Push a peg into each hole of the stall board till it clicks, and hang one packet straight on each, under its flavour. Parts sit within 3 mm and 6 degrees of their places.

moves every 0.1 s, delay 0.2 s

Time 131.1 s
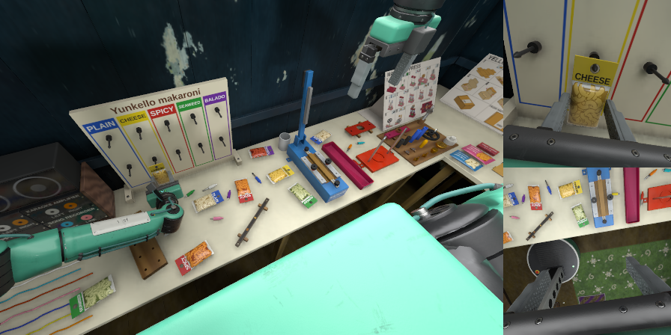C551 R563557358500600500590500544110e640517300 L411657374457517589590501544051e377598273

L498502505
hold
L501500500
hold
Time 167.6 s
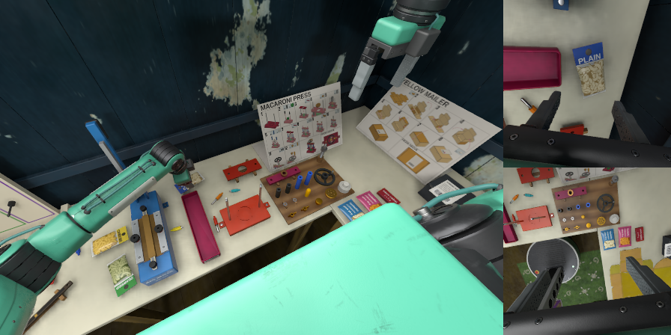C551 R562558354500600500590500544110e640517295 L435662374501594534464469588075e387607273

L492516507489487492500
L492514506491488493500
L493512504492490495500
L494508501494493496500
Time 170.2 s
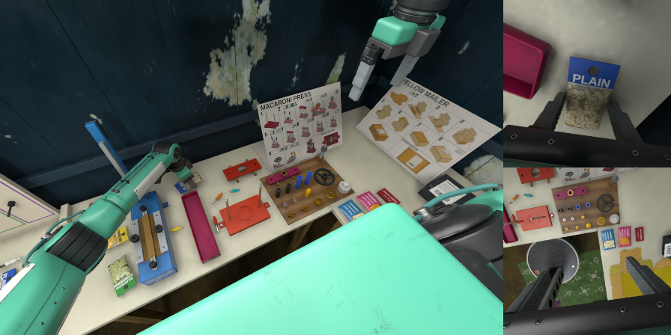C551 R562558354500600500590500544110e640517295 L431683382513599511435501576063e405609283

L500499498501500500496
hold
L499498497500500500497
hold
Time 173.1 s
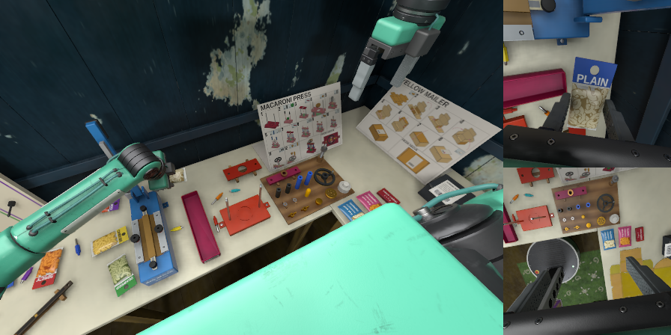C551 R562558354500600500590500544110e640518295 L426642358494589545479455587048e370601261

L491483482507512513500
L490484482506511514500
L490485483506511514500
L489487484506510515500
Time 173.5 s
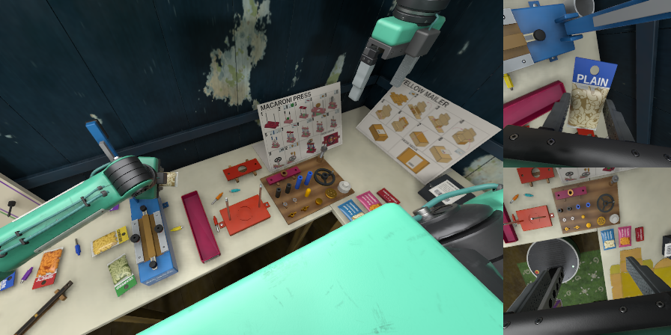C551 R562558355500600500590500544110e640518295 L422634351486581556504444582048e363596254

L488489485506510515500
L487490486506510515500e490486491
L486491488505509516500e490487491
L485491489505509516500
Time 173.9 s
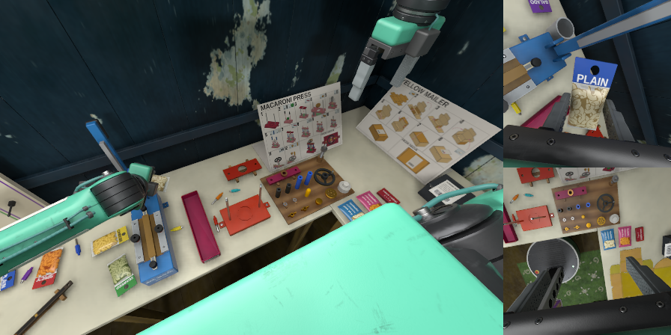C551 R562558355500600500590500544110e640518295 L418628345479572566529440575048e357591249

L485493490505508517500
L483494491505508517500
L483495493504507517500
L482496495504507517500
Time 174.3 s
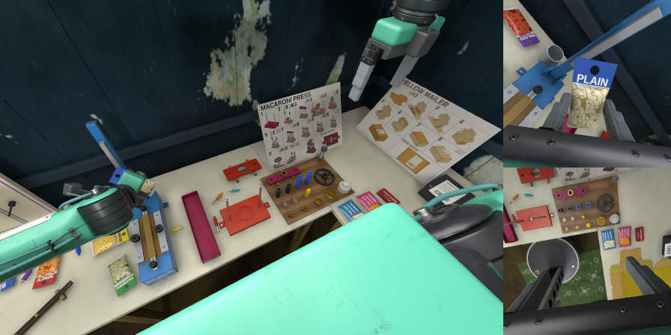C551 R562558355500600500590500544110e640518295 L412624341472561574552444565048e353586243

L483497496503506516500
L484498497503505513500
L489499497502503509500
L493500498502502506500
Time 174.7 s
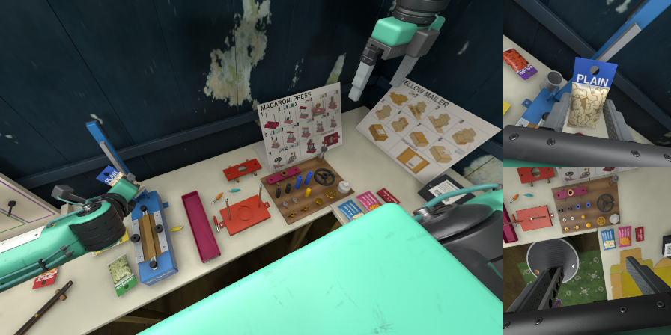C551 R562558355500600500590500544110e640518295 L404622339467549580571456556048e350583237

L497500498501501503500
hold
hold
hold
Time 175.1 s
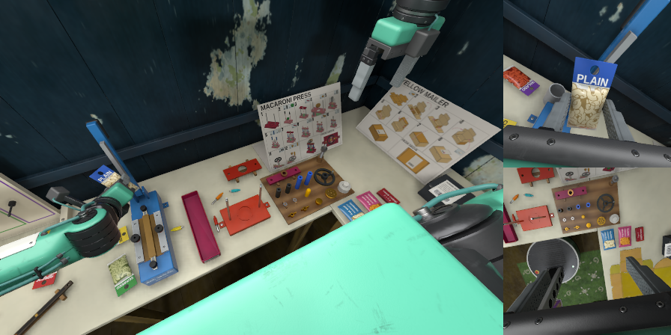C551 R562558355500600500590500544110e640518295 L401621339465544583576462552048e348582234

hold
hold
L501502498
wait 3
B500502500
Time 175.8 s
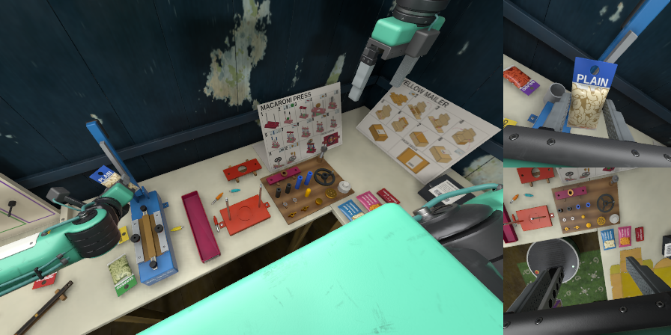C551 R562558355500600500590500544110e640518295 L401621339465544583576462552048e349583234

B500506500
B500513500
L499501498 B500521499
B500529499
B500536499
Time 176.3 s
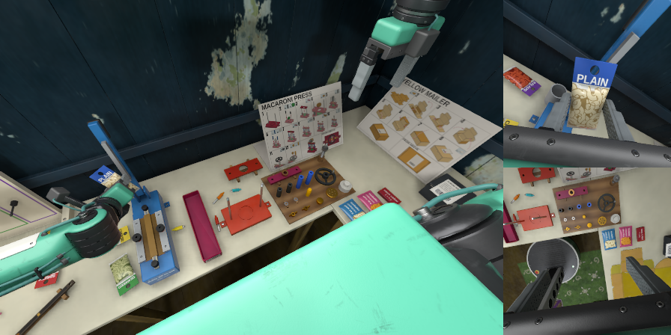C551 R562559355500600500590500544110e639517295 L400621338465544583576462552048e347583234

B500542500
B501547500
B501553499
B501558499
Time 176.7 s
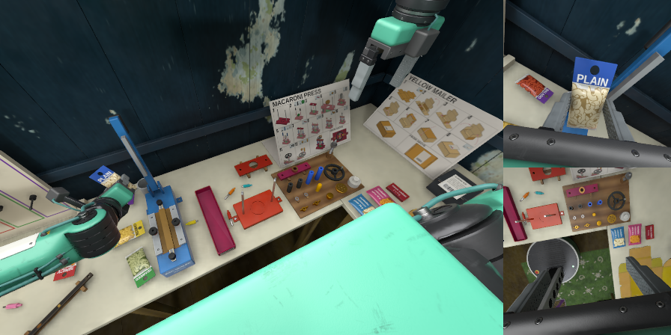C551 R562558354500600500590500544110e639517295 L400621338465544583576462552048e348583234

B500562499
B500566499
B500570499
B501572499
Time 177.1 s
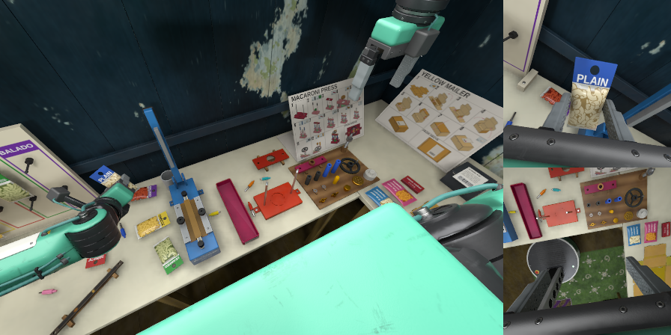C551 R562558354500600500590500544110e639517295 L401621338465544583576462552048e348583234

B501573499
B501574499
B500575499
B500574499
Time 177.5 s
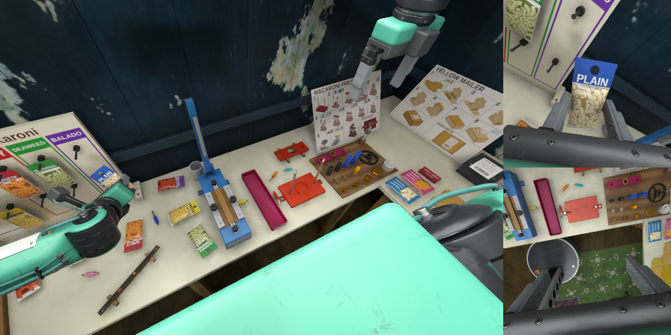C551 R562558355500600500590500544110e640517296 L401621339465544583576462552048e349583234

B500573499
B501571499
B501568499
B501564499
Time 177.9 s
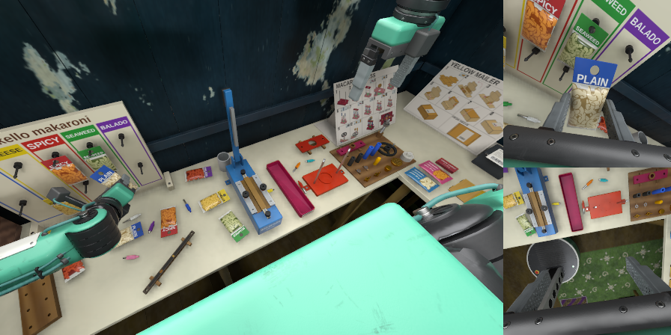C551 R562558355500600500590500544110e640518296 L401621339465544583576462552048e349583235

L502501500500500501500 B500561499
B500556499
B500551499
B501544499
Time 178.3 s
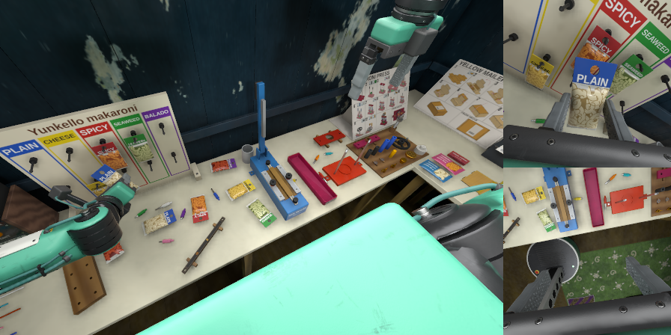C550 R563557357501600501590499544110e642517302 L402621342465543583576461552048e352583242

R504501498 B500539499
R503499495 B500532500
B500526500
L503500500 B500518500
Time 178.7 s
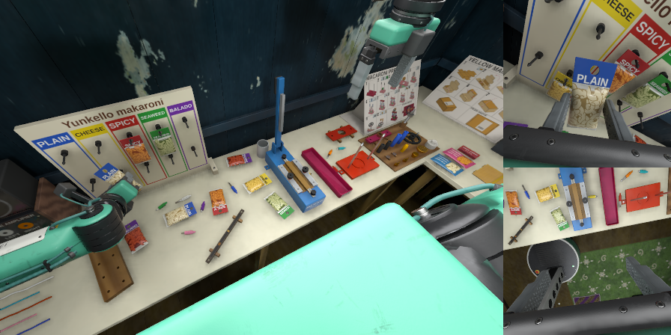C551 R564558358500600500590500544110e639518299 L402622342465544583577462552048e350583240

B500511499
hold
hold
hold
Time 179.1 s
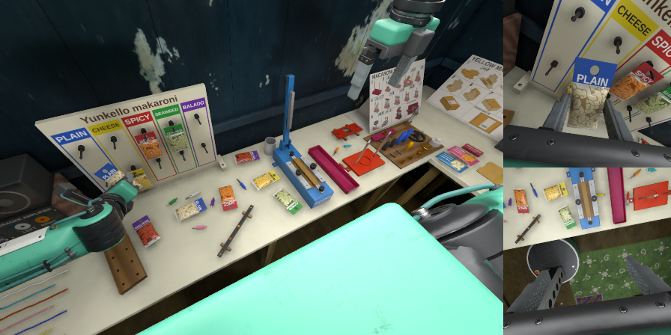C551 R564558359500600500590500544110e642518301 L403622343465543583577462552048e352583242

hold
hold
hold
hold
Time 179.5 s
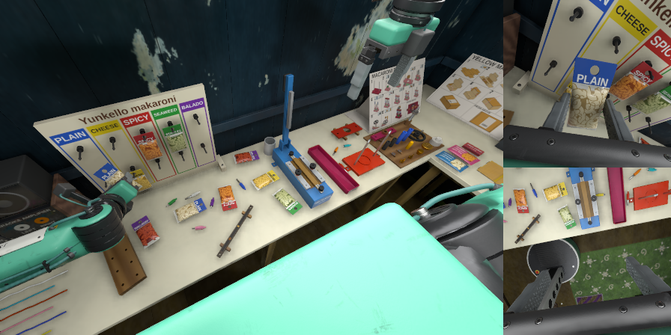C551 R563558358500600500590500544110e640517301 L402621342465543583577462552048e351583241

R505501499
hold
hold
R503501498 L498500499500500502500
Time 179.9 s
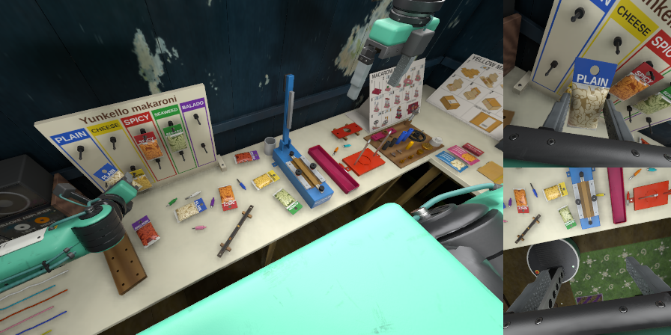C551 R563558358500600500590500544110e641517301 L402622342465543583577462552048e351583241

L494500499501500505500
L489500499502501509500
L484500499502502512500
L478500500502502515500
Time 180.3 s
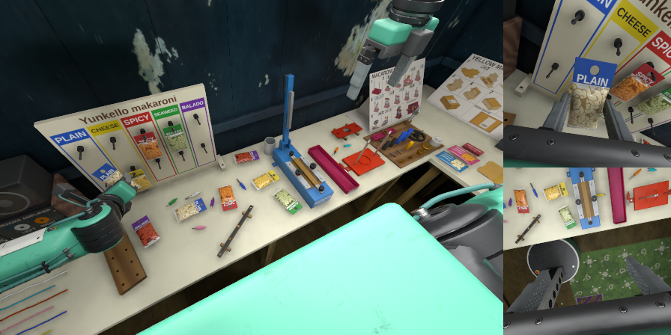C551 R563558358500600500590500544110e641517301 L401621342463542583578464552048e351583240

R504501498 L474500502503502518500
L471501505503503518500
L471501507503503517500
L474501509502501515500
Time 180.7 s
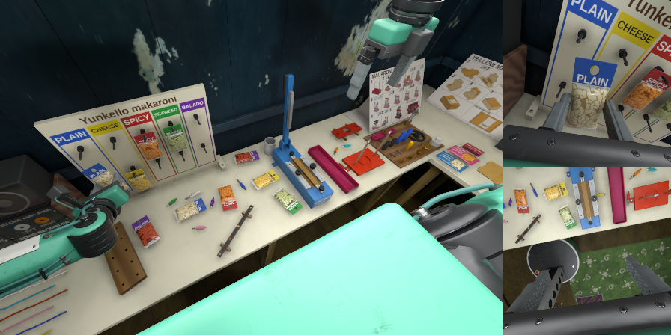C551 R563558358500600500590500544110e641517301 L391621343458531585585480549048e349581236

L479501510502501512500
L486501509501501507500
L492501506501500504500
L498500503
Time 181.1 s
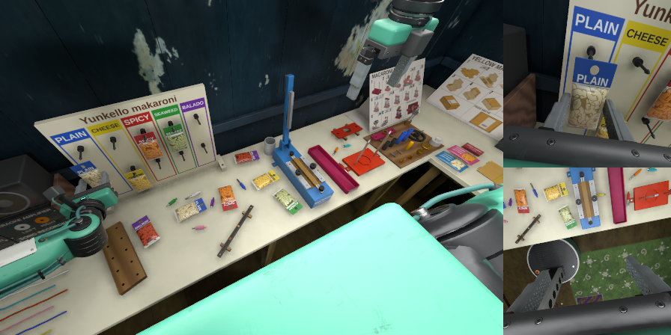C551 R563558358500600500590500544110e641517301 L380622347455519588589497546048e348580233

hold
hold
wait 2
L503499500
hold
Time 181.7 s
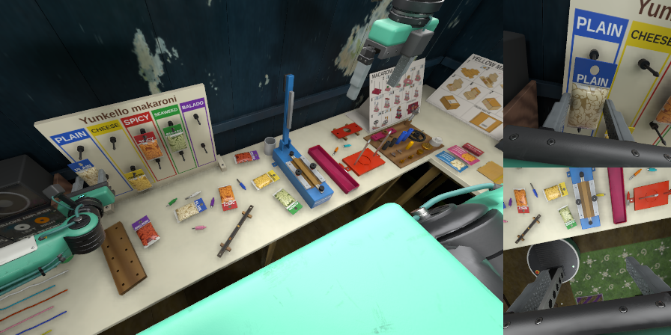C551 R563558358500600500590500544110e641517301 L377622348455516588589500546048e348580233

L503499500
hold
hold
hold
L500500502
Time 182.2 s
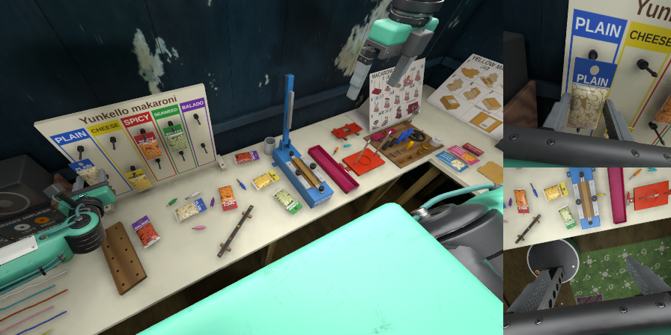C551 R563558358500600500590500544110e641517301 L378622349455516588589500546048e348580233

L498500505e500496505
L497500509e501496508
L496499511499500500500e501498506
L495500512e502501506
L495500512e502500507
